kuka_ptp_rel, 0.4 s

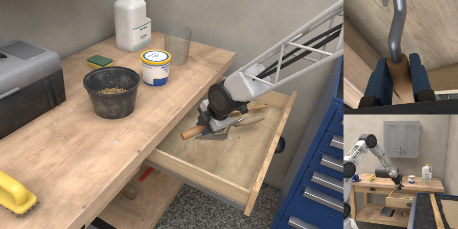R joints -19 14 25 101 -5 15 -82, 823 272 867, 40 12 -91, -88 -24 -42, 25. Camera 180 591 1437, 77 -24 -60, -26 -96 5

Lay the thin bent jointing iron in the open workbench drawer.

PTP_REL {A1 -0.09, A2 -0.14, A3 8.05, A4 -3.95, A5 -20.53, A6 -2.44, A7 28.70}
GRIP(0.0)
